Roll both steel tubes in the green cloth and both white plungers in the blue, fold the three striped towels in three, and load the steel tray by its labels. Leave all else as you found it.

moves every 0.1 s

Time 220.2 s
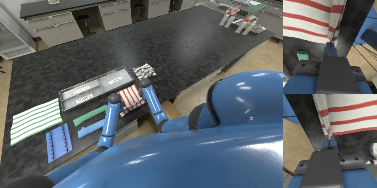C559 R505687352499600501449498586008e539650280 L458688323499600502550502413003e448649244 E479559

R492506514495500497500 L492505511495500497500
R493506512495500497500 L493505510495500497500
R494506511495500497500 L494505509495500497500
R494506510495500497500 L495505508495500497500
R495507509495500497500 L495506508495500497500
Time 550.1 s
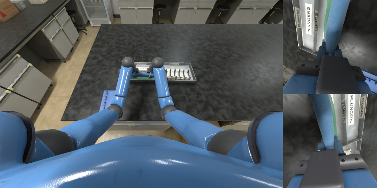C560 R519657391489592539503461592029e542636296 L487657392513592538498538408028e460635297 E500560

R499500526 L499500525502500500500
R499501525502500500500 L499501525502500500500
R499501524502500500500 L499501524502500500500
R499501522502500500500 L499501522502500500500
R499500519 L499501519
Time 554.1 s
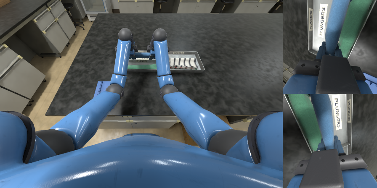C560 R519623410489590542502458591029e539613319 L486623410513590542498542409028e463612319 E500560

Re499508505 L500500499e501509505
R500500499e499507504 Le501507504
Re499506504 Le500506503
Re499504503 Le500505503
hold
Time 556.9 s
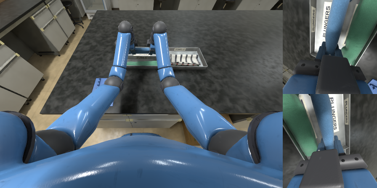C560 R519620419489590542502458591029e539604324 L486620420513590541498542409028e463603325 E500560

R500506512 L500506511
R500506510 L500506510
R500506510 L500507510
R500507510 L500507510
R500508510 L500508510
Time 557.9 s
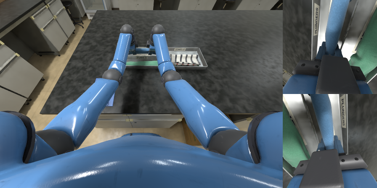C560 R519629430489590542502458591029e539596328 L486629430513590542498542409028e463594329 E500560

R500506505 L500505505
R500506504 L500505504
R500505504 L500506503
R500505504 L500505503
R500505503 L500505503
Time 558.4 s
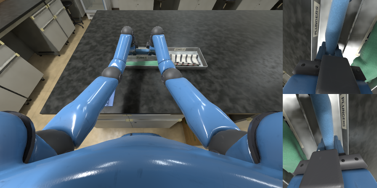C560 R519632432489590542502458591029e539593330 L486632433513590542498542409028e463591330 E500560

R500505503 L500505503
R500504503 L500505503
R500504503 L500504502
R500503502 L500503502
R500502501 L500503502
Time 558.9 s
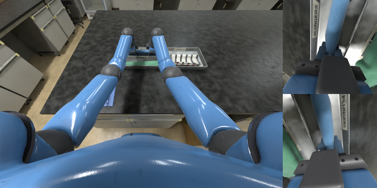C560 R519635434489590542502458591029e539591330 L486635434513590542498542409028e463589331 E500560

R500502501 L501502501
L501501500
R500500500
hold
L500500499
hold
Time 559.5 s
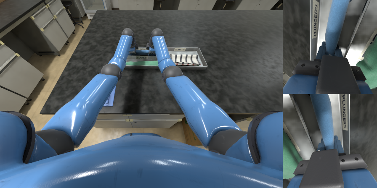C560 R519636434489590542502458591029e539590331 L486636435513590542498542409028e463588332 E500560

R500500500500500500510 L500500500500500499510
hold
hold
R500499499500500500500
hold
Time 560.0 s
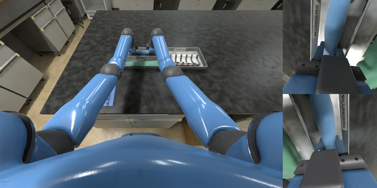C560 R519635434489590542502458591039e539590331 L486635435514590542499542409038e463587332 E500560

R500501499500500500496 L500501499500500500497
hold
L500501499500500500496
hold
hold
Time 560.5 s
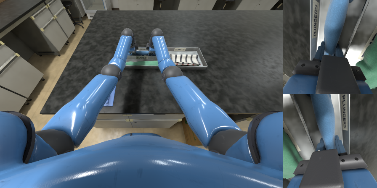C560 R519636434489590542502458591035e539591331 L486636435514590542499543410034e463588332 E500560

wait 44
R500500500500500500504 L500500500500500500504
R500500501 L500500501
R500500501500500500508 L500500502500500500508
R500499502 L500500502
R500499502500500500510 L500501501500500500504
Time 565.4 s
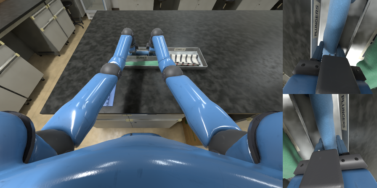C560 R519635435489590542502457590043e539589331 L486635435513590542499542409042e463587332 E500560

R500500502 L500500502
R500500502500500500504 L500500502500500500505
L500500503
R500500502500500500504 L500501502501500500504
R500500503 L500500503
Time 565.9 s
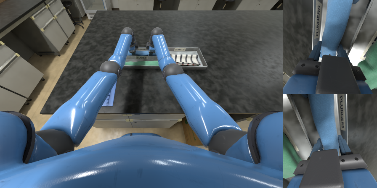C560 R519635436489590542502458591054e539587332 L486634436513590542499543410054e463584333 E500560

R500500503501500500500
L500500503
R500500502
R500500502
L500500501
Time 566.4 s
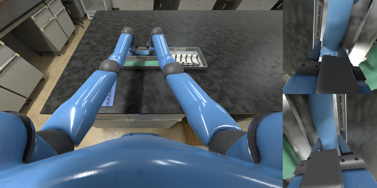C560 R519634436489590543502457590054e539586332 L486634437513590542499543410055e463583333 E500560

hold
hold
hold
R500498500 L500499500
R500497499500500500503 L500497499500500500503
R500496498 L500495498
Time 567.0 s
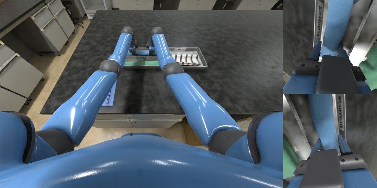C560 R519634436489590543502457590054e539586332 L486634437513589543499543410055e463583333 E500560

R500494497500500500504 L500494497
R500493496 L500493496
R500492496500500500503 L500493496
R500491496 L500491496500500500503
R500488496 L500488496500500500505
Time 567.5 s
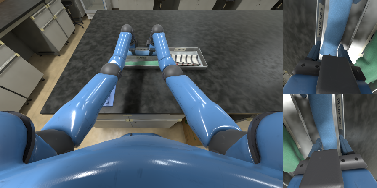C560 R519630434489590543502457590060e539589331 L486630435513589543499543410063e463587332 E500560

R500487495 L499487494
R501486494499500500506 L498486494499500500503
R502486493 L498486493
R502486493500500500504 L498485493500500500504
R503487491 L497487491
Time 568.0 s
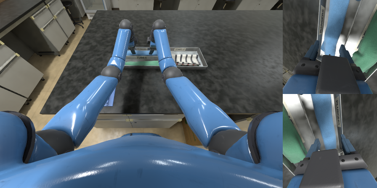C560 R520622431489590542502457590070e539592330 L485622431513590542499543410070e463590331 E500560

R504487490500500501504 L496488490500501500504
R505488489 L495488489
R505488488500500501504 L494488488499500499504
R505489488 L494489489
R505491489499499500500 L495490490
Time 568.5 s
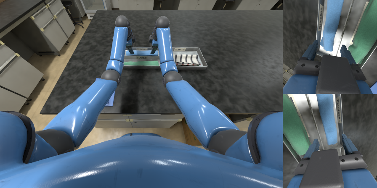C560 R522616424488590543502457590078e541597328 L482616425514590542498542409078e461595329 E500560

R505492491 L496492491
R504494493 L497494493
R501497496 L498496496500501499500
R500499499500500501503 L499499499500501499503
L499500500500500500500
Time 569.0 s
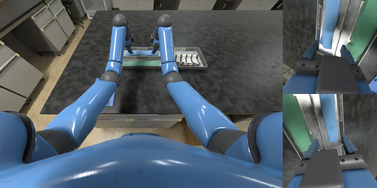C560 R524614422487590542502458591078e542599328 L481614423516590541498542409078e460598329 E500560

hold
hold
R500499499
hold
hold
hold
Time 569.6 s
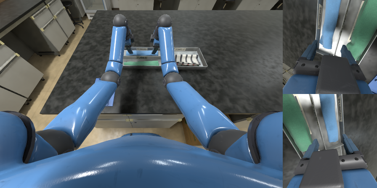C560 R524614422487590542502458591081e542599328 L481614423515590541498542409081e460598329 E500560

R500498500 L500499500
R500495500e499495500 L500495499e500496500
R500490500e499490500 L500489499e500491500
R500484499e499485500 L500484499e500485500
R500480499e499481500 L500480500e500481500
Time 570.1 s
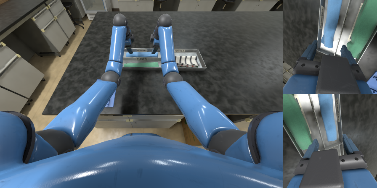C560 R524613422487590542502458591081e542600328 L481613423515590541498542409081e460599328 E500560

R500476500e499478501 L500476500e500478501
R500476500e499478501 L500476500e500478501
R500478500e499480500 L500478500e500480500
R500481499e500482499 L500481500e500482499
R500481499e500482499 L500481499e500482499
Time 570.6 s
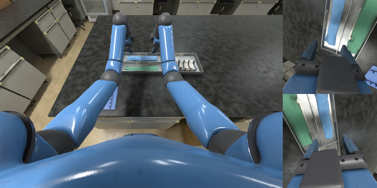C560 R524612422487590542502458591081e542599328 L481612423515590541498542409081e460598329 E500560

R500480500e500480500 L500480499e500481500
R500480500e499480500 L500480500e500481500
R500481500e500481500 L500481500e500481500
R500482500e500482499 L500481500e500482499
R500480499e500481500 L500480500e500481500
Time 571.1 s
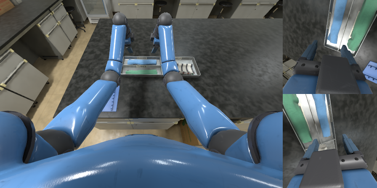C560 R524612422487590542502458591081e542599328 L481612423515590542498542409081e460598329 E500560

R500480499e499481500 L500480500e500481500
R500481500e499481500 L500481499e500482500
R500482500e500482499 L500482499e500482499
R500481500e500481499 L500481500e500481499
R500480499e500480500 L500480500e500480500
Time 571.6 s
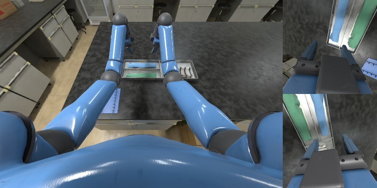C560 R524612422487590542502458591081e542599328 L481612423515590541498542409081e460598329 E500560

R500480499e500480500 L500480500e500480500
R500480500e499480500 L500480499e500480500
R500479500e499479500 L500478499e500480500
R500478500e499480500 L500479500e500480500
R500481499e500482500 L500481500e500481500
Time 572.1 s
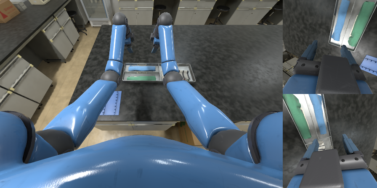C560 R524612422487590542502458591081e542599328 L481612423515590541498542409081e460598329 E500560

R500483499e500482499 L500483500e500482499
R500485500e500483498 L500485500e500483498
R500489500e500488499 L500490499e500488498
L500495499
hold
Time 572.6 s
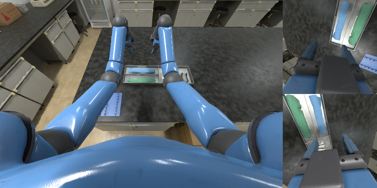C560 R524614422487590542502458591081e542599328 L481614423515590542498542409081e460598329 E500560

hold
hold
hold
R503504490501500499500 L497504490501500500503
R506510480501500499505 L494510481501500501505
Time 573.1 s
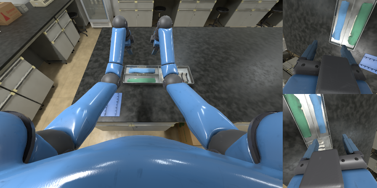C560 R525615419487590543501457590081e542601327 L480615420515589542498543410081e460600327 E500560

R508514474501500499500 L492515475502499501500
R509515471502501500508 L491515471502499501504
R510517468502501500500 L489518468
R511519465501500499503 L488519466501500501500
R512520464501500499500 L488520464502500501500
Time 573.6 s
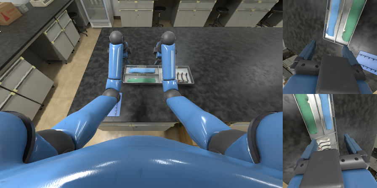C560 R530625402488588546502454589092e545620314 L475625404513588545498546411090e457619315 E500560

R513520463501501499500 L488520464501500501504
R513519464501501499500 L488519464501500501500
R512518464 L488518465
R511517466500500498500 L488517466500499501500
R511517466 L488517467
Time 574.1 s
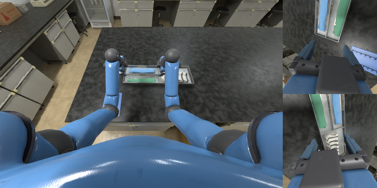C560 R536635383491588547501452588092e548635297 L468635384511587547498548412094e453635299 E500560

R512517465500501499500 L488517466499499501500
R512517464500501499500 L487517464499499502500
R513516463499501498500 L487516463
R513516462 L486516462499500501500
R512517462499501499500 L486516463499499502500
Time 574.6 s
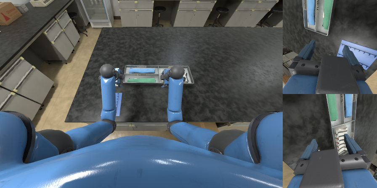C560 R543644363494588547502453588092e551645278 L460644364509588546498547412094e450645280 E500560

R512517463499501498500 L486516464
R512515465 L487516465
R512514467499501499500 L487515467499500502500
R511512470499501498500 L488512471499499502500
R509511474 L490511474
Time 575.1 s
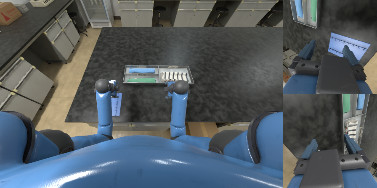C560 R549652345497589546502454589092e553650258 L453652347505589546498546411094e447650260 E500560

R507509479 L492509479500500501500
R506507484 L494506485500500501500
R503503491499500499500 L497503492
L499501497
R500500501
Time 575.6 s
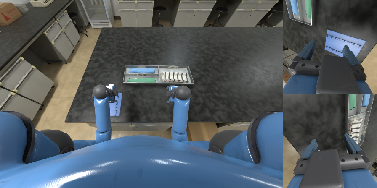C560 R551654339498589546501454589092e554651249 L451654341505589546498546411094e446651251 E500560

hold
hold
hold
hold
hold
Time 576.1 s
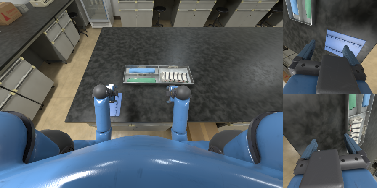C560 R551654339498589546501454589092e554651249 L451654341505589546498546411094e446651251 E500560

hold
hold
hold
hold
hold
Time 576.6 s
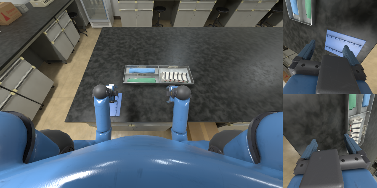C560 R551654339498589546501454589092e554651249 L451654341505589546498546411094e446651251 E500560

done
